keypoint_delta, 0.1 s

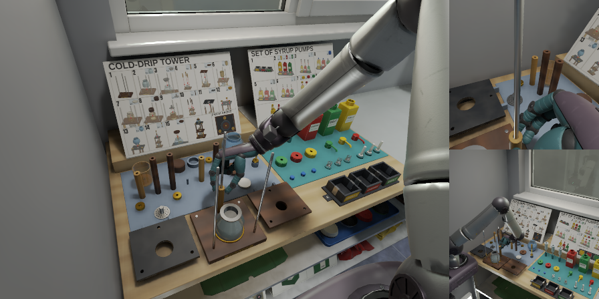R 22 474 431, -20 84 -51, -94 -2 34, 14, tips 15 32 123, 24 64 126, 6 58 126, -10 40 64, -21 38 55. Base. Camera 1383, 4 63 78, 100 -6 0

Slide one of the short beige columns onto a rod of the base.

R500499501513501495488500504t500494501i499503500m500511500r500500502l500500503 B500500500
